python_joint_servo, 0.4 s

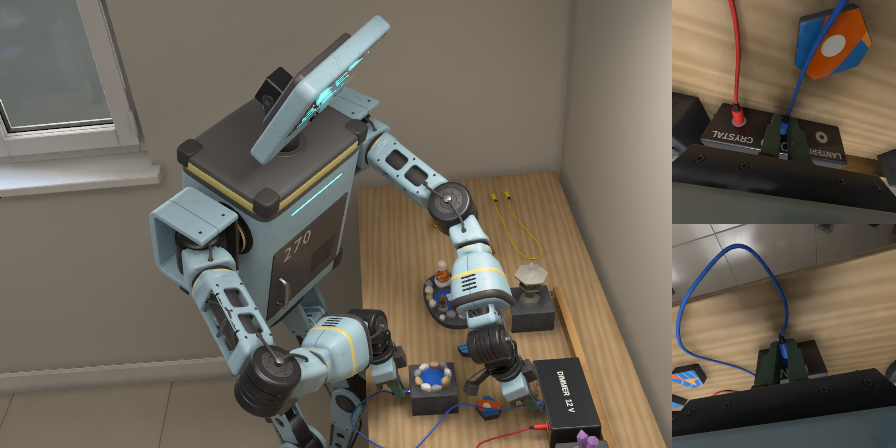R joints 94 31 -113 121 50 -64 65, 365 -78 37, 22 17 -96, -61 80 0, 11. L joints 97 -8 -121 45 76 -66 102, 623 41 35, 35 28 -89, -61 79 1, 11. Torso joints 479. Base. Camera 1081 -1034 1398, -53 60 -60, 80 60 -10
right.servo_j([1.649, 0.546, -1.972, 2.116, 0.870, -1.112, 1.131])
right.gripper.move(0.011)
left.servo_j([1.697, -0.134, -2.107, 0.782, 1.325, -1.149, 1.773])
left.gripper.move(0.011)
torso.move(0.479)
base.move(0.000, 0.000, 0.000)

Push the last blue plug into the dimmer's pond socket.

right.servo_j([1.648, 0.545, -1.969, 2.109, 0.860, -1.105, 1.131])
right.gripper.move(0.000)
left.servo_j([1.697, -0.131, -2.106, 0.784, 1.319, -1.140, 1.778])
left.gripper.move(0.030)
